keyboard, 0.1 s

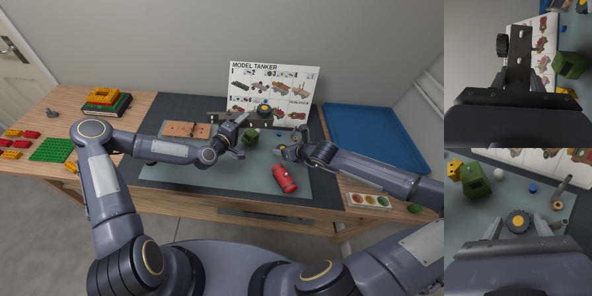R 260 643 493, -27 71 65, 92 0 38, 68. L 87 507 522, 64 1 77, -1 100 0, 46. Base. Camera 1501, 0 79 61, 100 0 0

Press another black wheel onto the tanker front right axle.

R> x40 L> x10
